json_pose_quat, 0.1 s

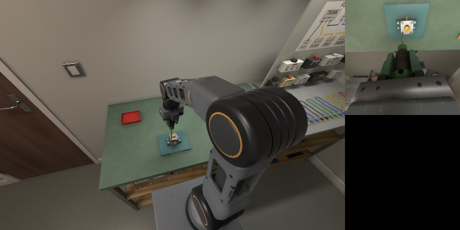R 410 45 235, 0 0 -100, 14 -99 0, 31. Base. Head -15 47. Camera 16 146 714, 66 -18 -73, -26 -97 0
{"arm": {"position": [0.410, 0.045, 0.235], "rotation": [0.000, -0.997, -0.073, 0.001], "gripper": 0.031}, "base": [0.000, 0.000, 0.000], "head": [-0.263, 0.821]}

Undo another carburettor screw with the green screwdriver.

{"arm": {"position": [0.410, 0.044, 0.232], "rotation": [0.001, -0.945, -0.328, 0.003], "gripper": 0.023}}
